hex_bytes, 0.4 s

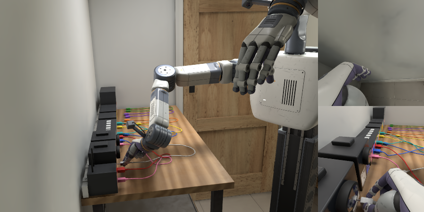R -146 511 946, -60 80 -4, -7 0 100, 2, tips 14 34 125, 16 57 126, 6 45 63, -10 43 56, -22 42 51. L 199 118 546, 0 100 0, 77 0 64, 96, tips 15 12 123, 21 -106 124, 4 -106 125, -13 -107 122, -28 -104 102. Base. Camera 551, -1 29 96, 100 2 0

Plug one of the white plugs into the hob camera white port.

811804819800800800FFF80C8217ED80A7D57EB800800800800800800800800800800800800800800800000800800800800800800800800800800800800800800800800800800
